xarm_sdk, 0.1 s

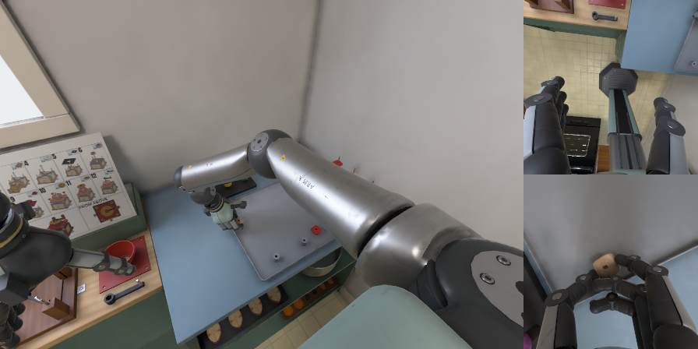R 610 -224 28, -1 -38 -93, -88 44 -17, 0, tips 0 -27 146, 23 14 147, 0 -15 123, -23 -20 110. L 389 134 365, 0 0 -100, 0 -100 0, 126, tips 0 76 145, 23 -74 147, 0 -74 147, -23 -74 147. Base. Head -32 42. Camera 127 -44 728, 63 -39 -67, -53 -85 0
right.set_servo_cartesian([610.2, -223.9, 27.7, -169.6, -19.8, -120.1])
right.set_gripper_position(0)
right.move_thumb(0.0, -26.5, 145.7)
right.move_index(23.0, 14.3, 147.2)
right.move_middle(0.0, -15.0, 123.1)
right.move_ring(-23.0, -20.4, 110.0)
left.set_servo_cartesian([389.3, 133.9, 364.6, 180.0, 0.1, 0.1])
left.set_gripper_position(850)
left.move_thumb(0.0, 75.7, 144.9)
left.move_index(23.0, -74.0, 146.6)
left.move_middle(0.0, -74.0, 146.6)
left.move_ring(-23.0, -74.0, 146.6)
base.move(0.0, 0.0, 0.0)
head.move(-31.8, 41.7)

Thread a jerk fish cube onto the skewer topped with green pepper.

right.set_servo_cartesian([615.6, -225.1, 47.1, -169.7, -19.9, -118.6])
right.set_gripper_position(2)
right.move_thumb(0.0, -24.4, 145.4)
right.move_index(23.0, 10.6, 146.1)
right.move_middle(0.0, -15.2, 122.9)
right.move_ring(-23.0, -20.3, 110.3)
left.set_servo_cartesian([389.3, 133.6, 364.7, 180.0, 0.1, 0.1])
